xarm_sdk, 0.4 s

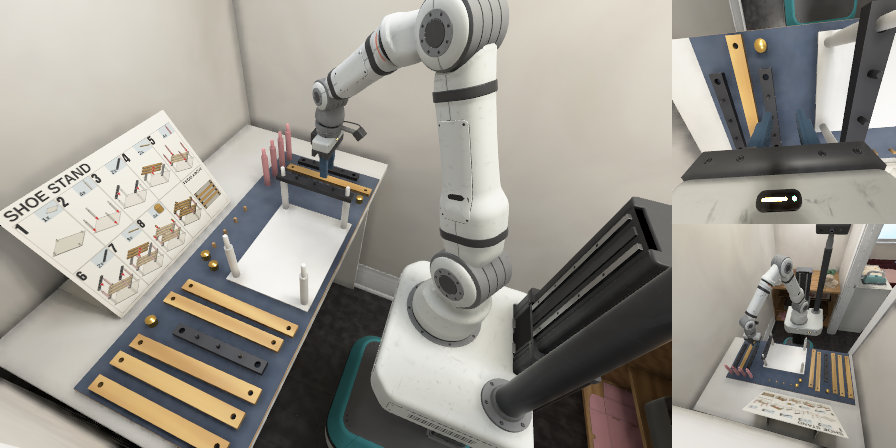R 455 -272 986, 0 0 -100, 2 100 0, 34. Base. Camera 198 428 1572, 20 -64 -74, -93 -35 6
arm.set_servo_cartesian([454.7, -272.0, 986.4, 179.8, 0.0, 178.8])
arm.set_gripper_position(262)
base.move(0.0, 0.0, 0.0)

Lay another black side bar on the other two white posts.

arm.set_servo_cartesian([497.1, -303.4, 924.4, 180.0, 0.1, 178.8])
